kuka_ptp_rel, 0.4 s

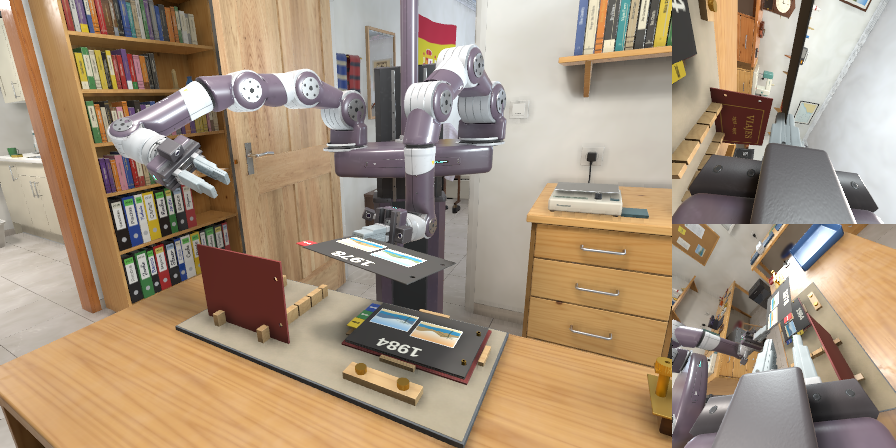R joints 42 68 10 36 -122 -101 93, 537 -364 293, 25 88 -39, 71 -45 -54, 26. L joints -35 58 49 74 2 -98 93, 493 -103 169, 83 -54 13, -8 12 99, 1. Torso joints 779. Base. Camera 1210 -30 415, -94 -16 -29, -15 99 -6

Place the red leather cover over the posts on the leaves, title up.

R: PTP_REL {A1 3.52, A2 -0.84, A3 2.89, A4 -2.86, A5 -5.76, A6 6.63, A7 -25.44}
L: PTP_REL {A1 -3.01, A2 10.69, A3 -0.84, A4 -6.71, A5 10.44, A6 3.70, A7 2.56}
L: GRIP(0.0)
